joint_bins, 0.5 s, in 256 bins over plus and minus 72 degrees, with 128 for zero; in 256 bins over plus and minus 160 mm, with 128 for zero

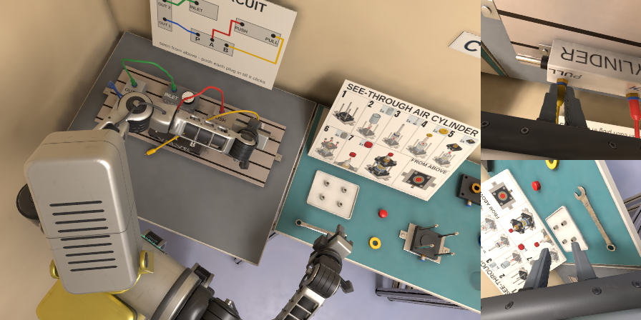R joints -4 29 28 133 -140 90 -78, 410 -380 148, 71 0 -70, -69 18 -70, 33. L joints 81 4 -100 76 -141 77 -85, 583 -12 84, 67 13 -73, -19 98 0, 12. Torso joints 460. Base. Camera 128 -172 1182, 28 12 -95, 55 -83 6

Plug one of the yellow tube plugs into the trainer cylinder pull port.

128 128 128 128 128 128 128 76 128 128 128 127 128 128 127 86 128 128 128 128
